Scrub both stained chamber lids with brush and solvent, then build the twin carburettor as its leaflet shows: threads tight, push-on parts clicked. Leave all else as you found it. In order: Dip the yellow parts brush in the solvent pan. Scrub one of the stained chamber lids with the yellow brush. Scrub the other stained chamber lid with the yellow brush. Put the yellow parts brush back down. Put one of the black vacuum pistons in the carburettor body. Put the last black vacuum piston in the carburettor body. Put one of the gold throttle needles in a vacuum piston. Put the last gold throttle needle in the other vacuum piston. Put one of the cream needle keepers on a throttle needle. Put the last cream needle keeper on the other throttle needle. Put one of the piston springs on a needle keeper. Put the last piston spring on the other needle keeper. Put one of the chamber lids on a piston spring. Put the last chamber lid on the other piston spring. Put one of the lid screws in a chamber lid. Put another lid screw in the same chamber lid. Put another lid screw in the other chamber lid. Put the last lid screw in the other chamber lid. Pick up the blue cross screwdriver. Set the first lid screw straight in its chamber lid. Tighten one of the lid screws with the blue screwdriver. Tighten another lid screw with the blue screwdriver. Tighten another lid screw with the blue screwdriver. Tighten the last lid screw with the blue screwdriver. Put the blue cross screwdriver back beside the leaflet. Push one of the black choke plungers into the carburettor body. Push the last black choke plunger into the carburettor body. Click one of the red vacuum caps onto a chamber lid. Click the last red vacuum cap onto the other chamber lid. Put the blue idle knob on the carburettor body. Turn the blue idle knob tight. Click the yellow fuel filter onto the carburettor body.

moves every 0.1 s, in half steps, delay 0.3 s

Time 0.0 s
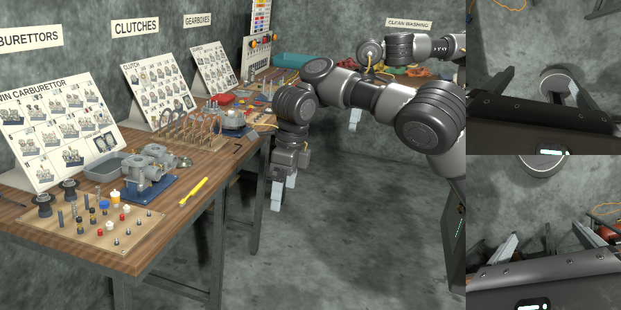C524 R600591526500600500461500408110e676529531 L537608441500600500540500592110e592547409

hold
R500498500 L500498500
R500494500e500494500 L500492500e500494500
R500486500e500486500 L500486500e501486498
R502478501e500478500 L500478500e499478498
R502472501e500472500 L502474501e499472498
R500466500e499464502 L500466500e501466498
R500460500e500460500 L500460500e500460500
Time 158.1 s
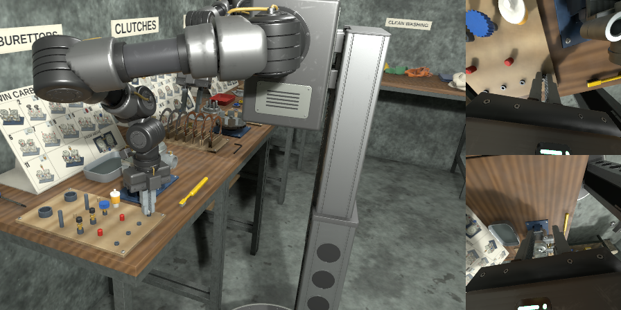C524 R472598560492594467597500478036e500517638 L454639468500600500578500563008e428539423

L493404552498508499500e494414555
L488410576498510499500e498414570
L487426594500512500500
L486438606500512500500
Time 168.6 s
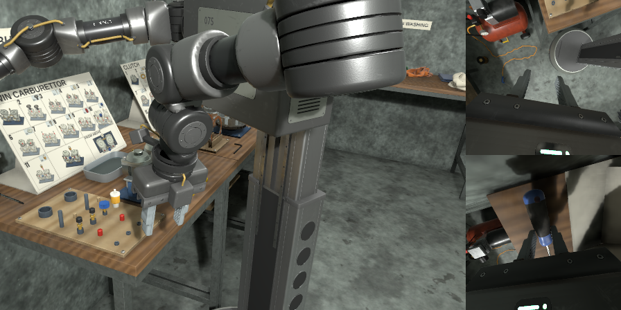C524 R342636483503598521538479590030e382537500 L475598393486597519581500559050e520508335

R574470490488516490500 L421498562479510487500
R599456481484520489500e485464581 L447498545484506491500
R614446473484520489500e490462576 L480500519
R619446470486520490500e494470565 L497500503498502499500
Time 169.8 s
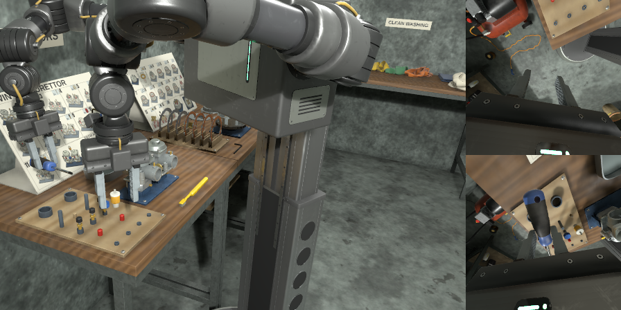C524 R396609470520598490566494575030e378523535 L453599410500600500586500551050e483501364

R585464481487518494500e499490496 Le500498500
R565472486489512495500e500492492
R538484492493506496500
hold
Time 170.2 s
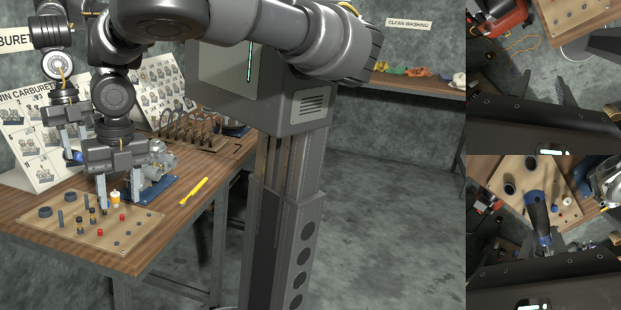C524 R417600465520595477576500565030e378522536 L453599410500600500586500551050e483501364

hold
hold
hold
hold
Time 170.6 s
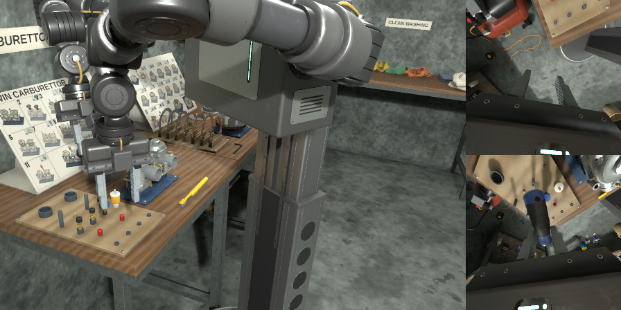C524 R421598464521594473578500563030e378521535 L454599410500600500586500551050e483501364

B499500495
B497500486
B495500475
B492500464
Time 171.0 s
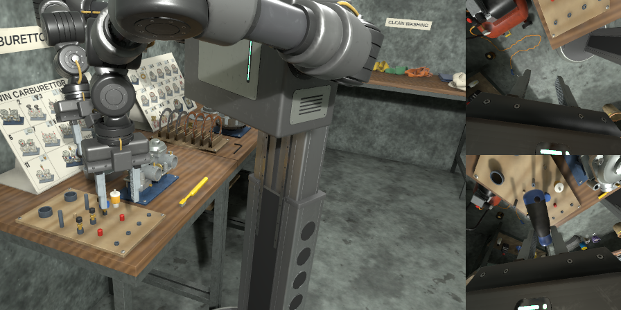C524 R421598464521594473578500562030e379521536 L453599410500600500586500550050e482501364

R501498504500502500500 L500498506 B490500454
R501498504 B489501446
B487501438
B485501432
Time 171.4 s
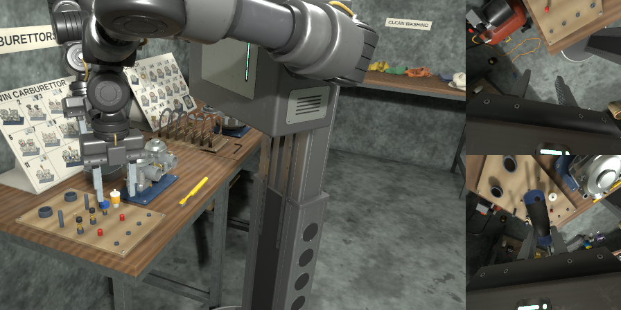C524 R422598477518594471584500554030e387521552 L449599419500600500591500542050e473501371

B484501429
R503498503 B484501424
B483501421
L500500500 B483501420
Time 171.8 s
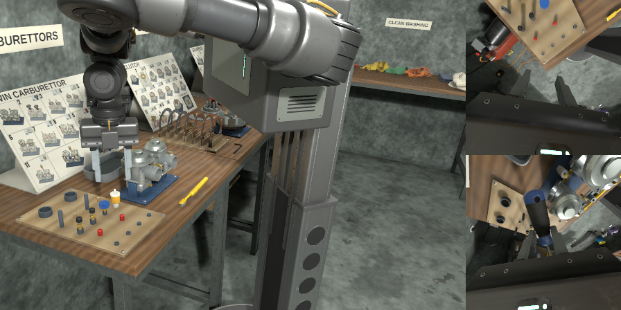C524 R428598501512594468593500536030e408521582 L442599440500600500597500523050e457501388

L500500500 B483501420
B484501422
B484501426
B485501429
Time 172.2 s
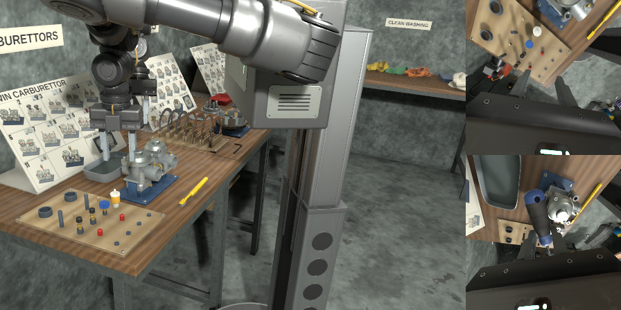C524 R441598529504594466599500512030e442521612 L440599466500600500600500499050e442501411

B486501435
B487501442
R499500498 B489501451
L499500496 B491501459
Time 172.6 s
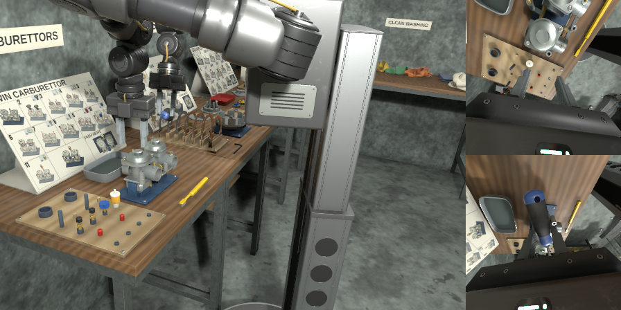C524 R458598549497594466600500491030e476521631 L444599488500600500597500478050e434501435

B494501470
B496500481
R497500497 B498500490
L499500498
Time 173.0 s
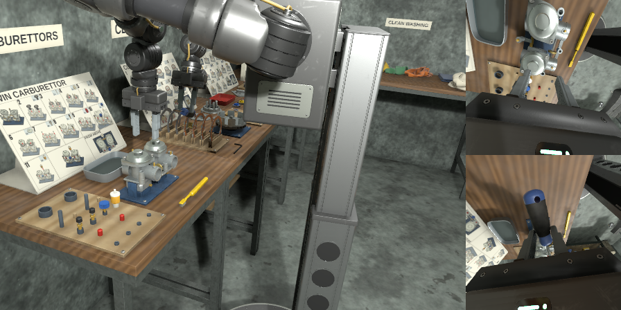C524 R470598560492594467598500478030e498521638 L448599500500600500594500465050e431501449

R499498498
hold
hold
hold
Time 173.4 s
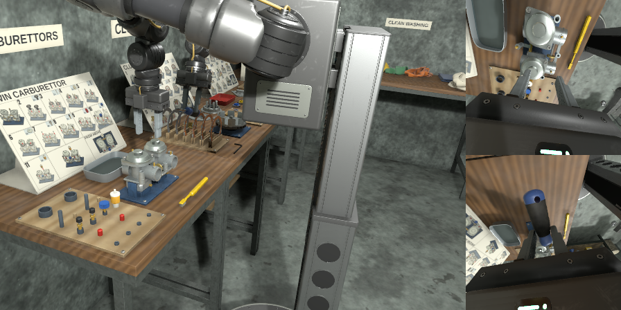C524 R471598561492594467597500477030e501521639 L449599502500600500593500464050e431501451

L478508491500532500470
L453520482500566500500
L436532475500582500500
L435540475500582500500e492514477
L444548477500572500500e494520486
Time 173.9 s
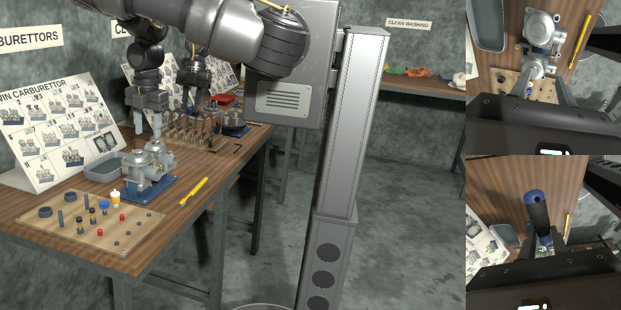C524 R472598561492594467597500477030e501521639 L446600501500600500586500450049e430502448

L459552484501556502500e494524492
L479544492501530502500e496528501
L492532498
L500518500
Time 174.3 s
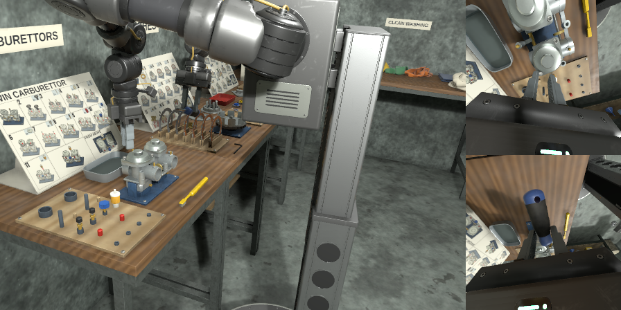C524 R471598561492594467597500477030e501521639 L433609496501600499548499412020e429506445

L500506500500500500500
hold
hold
L502500501500500500480
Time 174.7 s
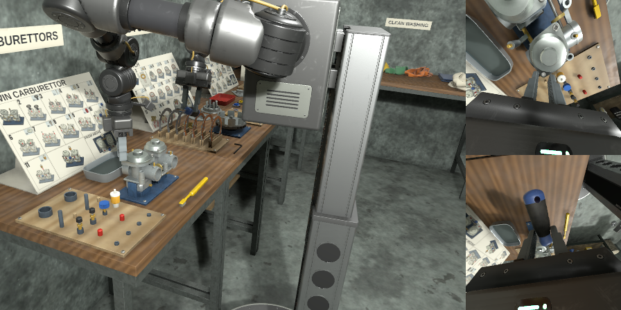C524 R471598561492594467597500477030e501521639 L432615495500600500540500408020e428510446

hold
hold
hold
hold
hold
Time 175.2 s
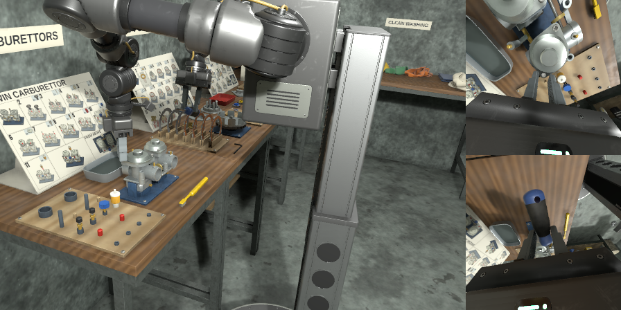C524 R471598561492594467597500477030e501521639 L432615496500600500540500408010e428510446

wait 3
L500500500504500495500
L498500499505500489500
L499500498506500485500
L499500498508500481500
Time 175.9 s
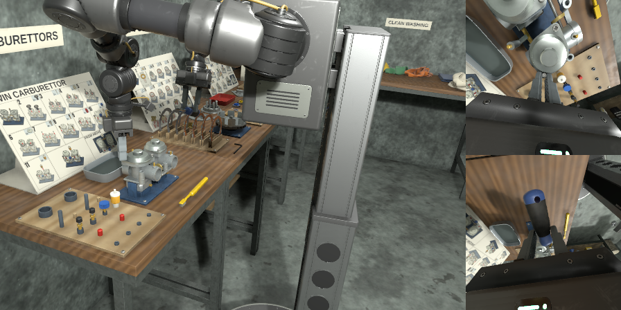C524 R471598561492594467597500477030e501521639 L432615496501600501540500408008e428510445

L499500498510500480500
L501502498508500481500
L501502498505500489500
L501504498
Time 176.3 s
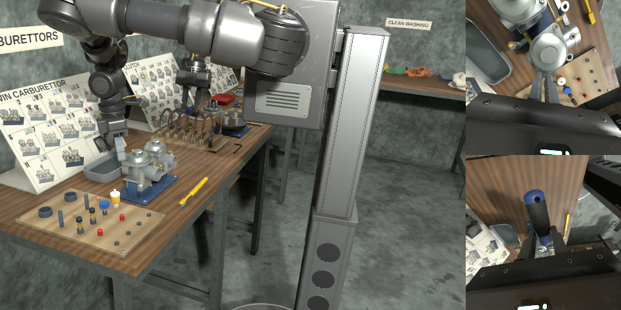C524 R471598561492594467597500477030e501521639 L431615495514599506540500408007e427512439

hold
hold
hold
L501502498498500499512
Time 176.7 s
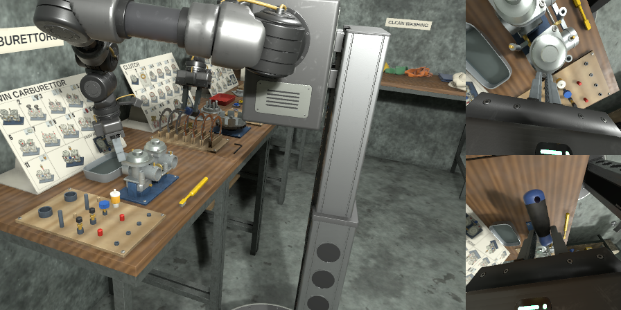C524 R472598561492594467597500477030e501521639 L431615496519598509540501408008e427514437

hold
hold
hold
L498488499
L494468498
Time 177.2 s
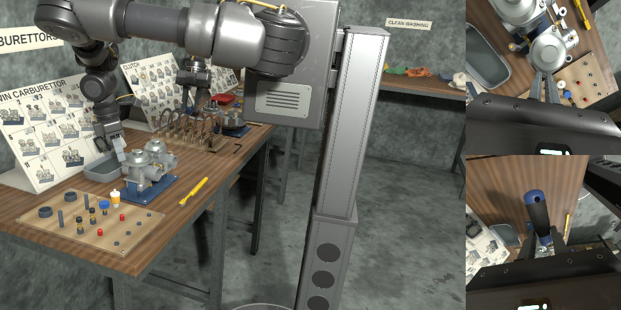C524 R471598561492594467597500477030e501521639 L431616495519598508540500408020e427514438

L503454503498488508500
L528456512491468516500
L546460520485456523500
L552462522483454522500e515460563
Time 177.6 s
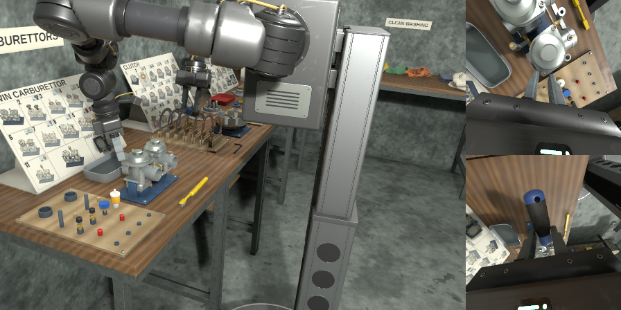C524 R471598561492594467597500477030e501521639 L430611495518598508541500409020e427510437

L539470518487464517500
L518488509493482508500
hold
hold
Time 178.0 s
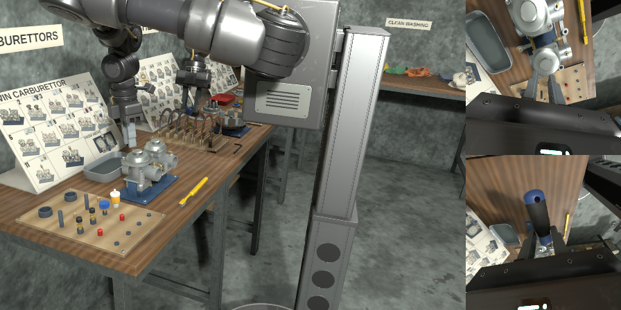C524 R472598561492594467597500477030e501521639 L439603499502600502566500425020e430503446

L499500496
L501498498500500500530
L501498502
L501500502
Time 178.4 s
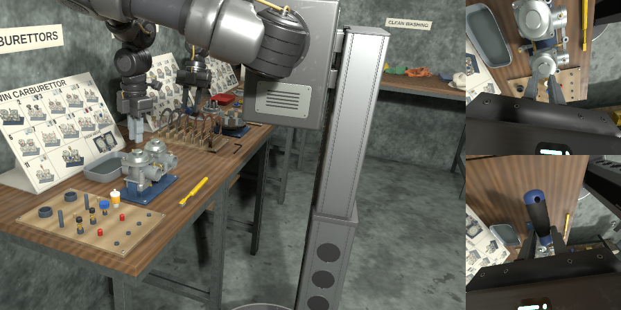C524 R471598560492594467597500477030e501521639 L440603499500600500569500428020e430502448

hold
hold
hold
R500498494506484500500 L505484497509494492500
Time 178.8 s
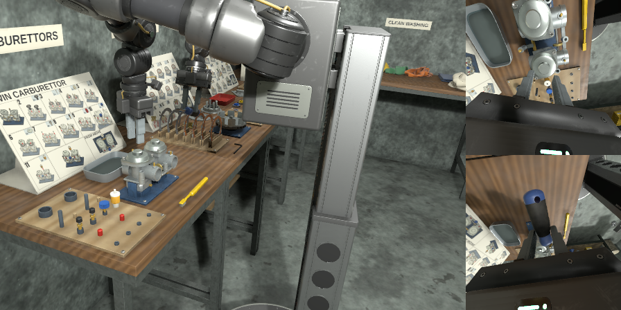C524 R472598561492594467597500477030e501521639 L441602500499600500569500428050e430502448

R498496487517454499500 L514456494521480479500
R493492475525432499500 L518426487536466471500
R489490466529422502500e405448412 L521400479548456464500
R486488463529420507500e410426401 L522382475554454464500
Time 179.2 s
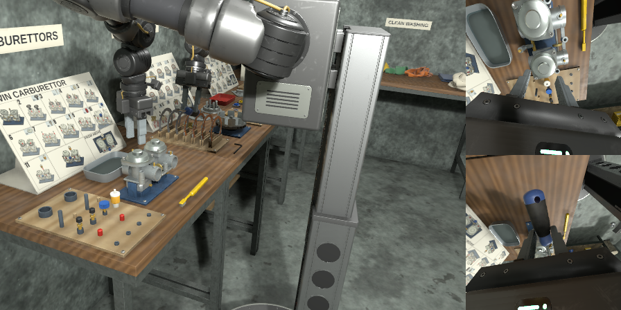C524 R472598560495595469599501485030e495520635 L441600500503600504572500430050e429502440

R485488466528420510500e421416392 L523374478560454467500
R486488469525422514500e435432394 L523384484555458475500
R484486468522422517500e449436396 L517406491545464482500
R479486467519420522500e462444403 L509438496532476489500
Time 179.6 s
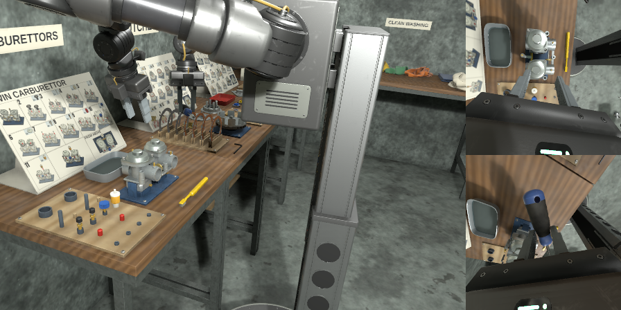C524 R469596554504599490591500541030e476506615 L445579496520589541590501456050e433503402

R475488464516420523500e471460414 L502472499
R474488461514422525500e478478433 L498494499505498497500
R474486459509422528500e488468440
R476486455504422528500e495470461
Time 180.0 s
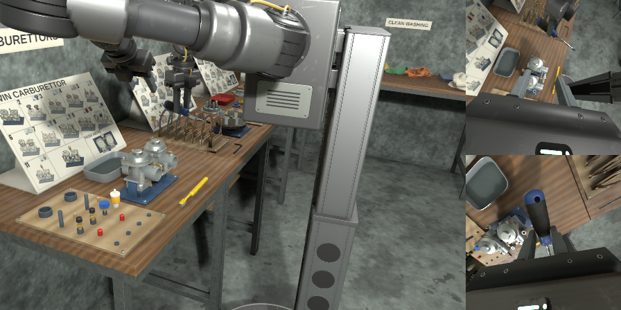C524 R465593547492600505553500585030e468495595 L448562493516571568597500477050e441507383

R479484452500422529500e498496487
R481484451496422528500e501522525
R479484450492422529500e506542558
R480486448486422527500e517564591
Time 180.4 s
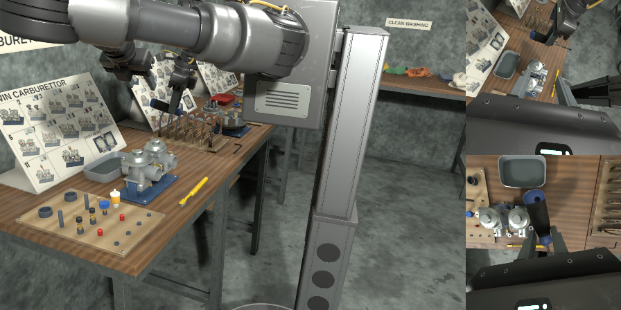C524 R459591537470595500498500600030e466491586 L448562493517570569597499477050e441508383

R484486449483422524500
R486484448479420521500 L501500502
R487482450478420519500
R491484454475424515500
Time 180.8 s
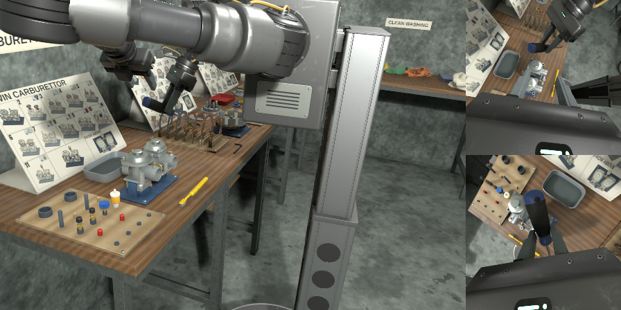C524 R455588526460587473444500583030e469503601 L448562493517570569597499477050e441508383

R494484457473428513500
R495486467479446508500 L502508507
R498492485489474503500 L505522520
L509536534
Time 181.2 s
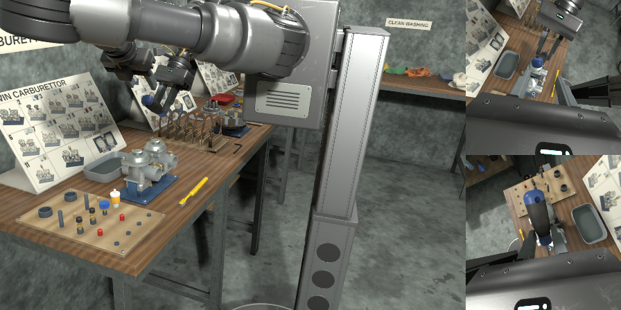C524 R453585516474576441408500540030e478523619 L448562494517570569597500477050e441508383

L511544541e474516547
R499498502498500499500 L512546545e473518548
L511546547e474530555
L509542540e478532546
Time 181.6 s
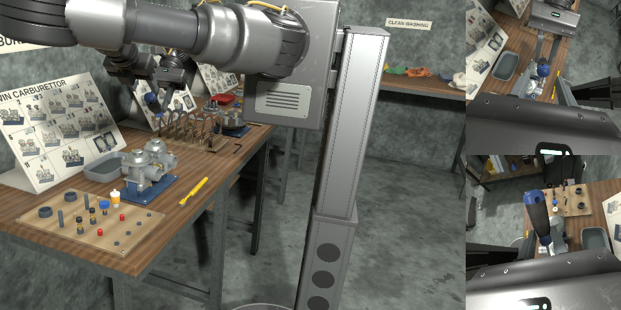C524 R453583513484571432403500523030e479526620 L449567499517570569597499477050e437511390

L509534534
L506522523
L504510509
hold
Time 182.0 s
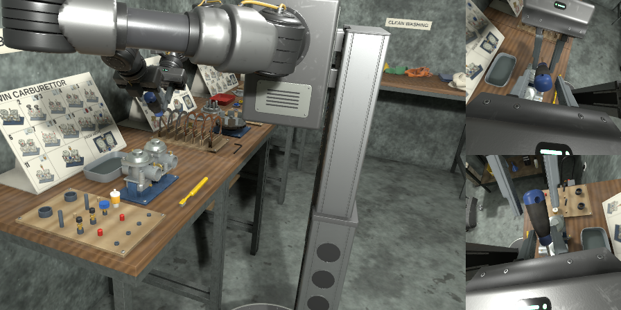C524 R453583513484570431403500523030e479526621 L452576508517571569597499477050e432517400

hold
hold
hold
L500498500500500500460
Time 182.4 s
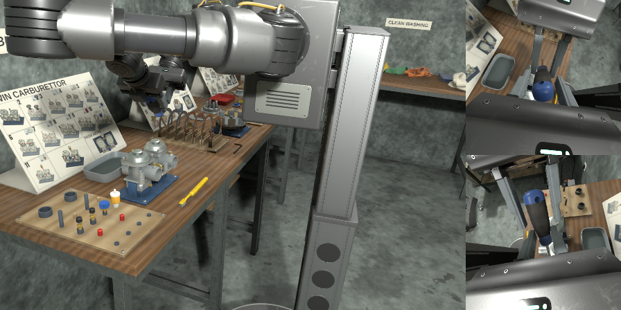C524 R453583513484571431403500523030e479526621 L452579510517570569597499477050e431518401

L500498500500500500460
L500500500500500500460
L500500500500500500460
L502500501500500500466
hold
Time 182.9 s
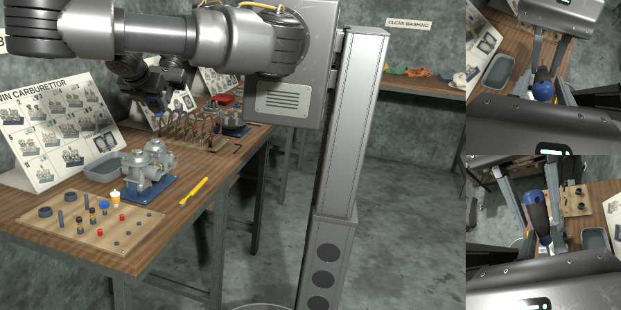C524 R453583513484571431403500523030e479526621 L452578510517570569597500477034e431518401

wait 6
R500500500500500500518
L502500501
hold
hold
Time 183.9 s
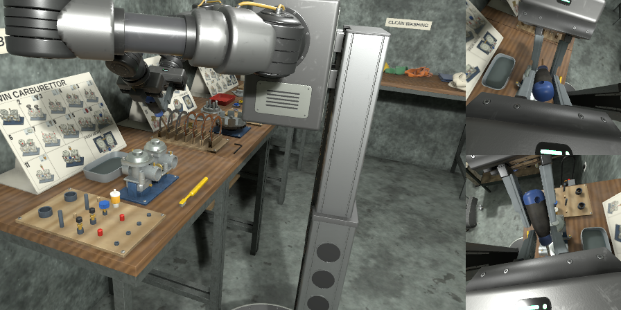C524 R453583513484571431403500522030e479526621 L452578510517570569597500477033e431518402

R504492509
R507474525
R510462536
R510460538
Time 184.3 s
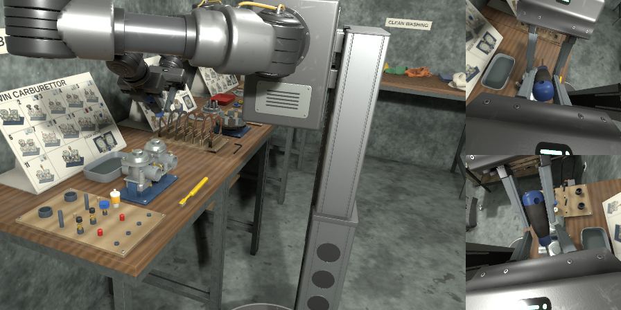C524 R453583513484571431403500522048e480526621 L452579510517571569597499477033e431518402

R514470544 L499492512486500504500
R519484556496502501500 L490482533464498508500
R524498567491504502500 L483470558442498514500
R526510576489504503500 L481460580426498518500
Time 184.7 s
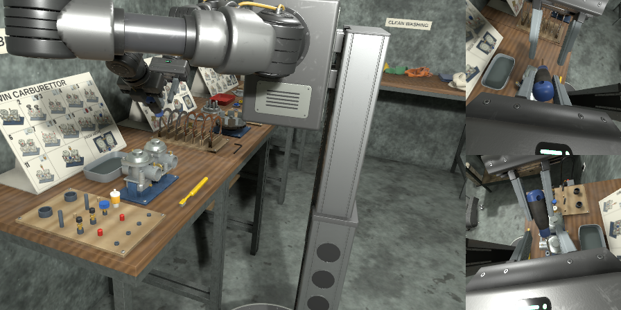C524 R454576520484570431403500523048e487520628 L452579510517571568597499477033e431515404

R523518578486506504500 L482458584422498519500
R520530568484506504500 L486472571430496517500
R511542553484506504500 L488490547446496513500
R502554536486506504500 L492510519471498508500
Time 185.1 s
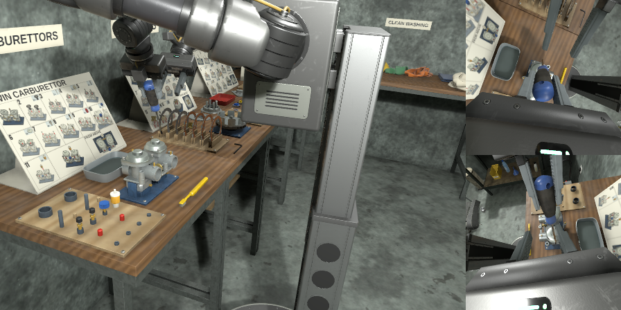C524 R459576534481566427403500525048e505526641 L448572522508594532597499478033e435488448

R495564524486508504500e552544515 L493520502
R490570512484508504500e534546506 L495516496
R489572503484506506500e518550497
R491570495486506506500
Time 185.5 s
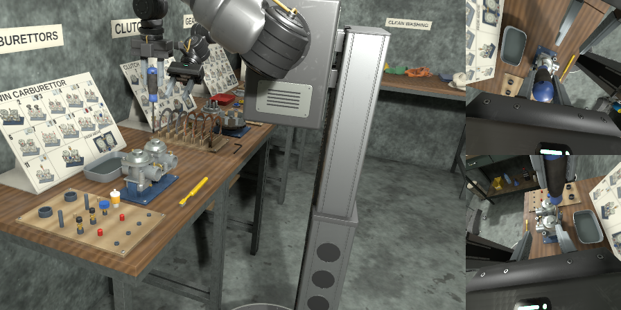C524 R461586545475557421405500530048e519535647 L447571531500600500598500480033e445484472

R491560489488506505500
R490552485491506504500
R492538483493504504500
R495518488
